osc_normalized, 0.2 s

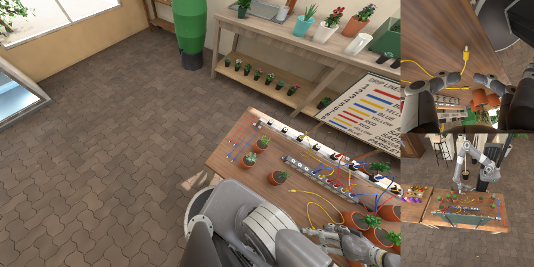R 263 -341 58, 15 40 -90, -73 66 17, 24, tips 0 -25 157, 30 125 157, 0 23 160, -30 123 159. Base. Head 35 61. Camera -6 194 857, 40 28 -87, 57 -82 0

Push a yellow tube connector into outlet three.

[0.057, 0.076, 0.098, -0.013, 0.008, 0.220, 0.67, 0.000, 0.000, 0.000, 0.000, 0.000, 0.000, 0.000, 0.000, 0.000, 0.000, 0.000, 0.000, 0.000, 0.000, 0.000, 0.000, 0.000]
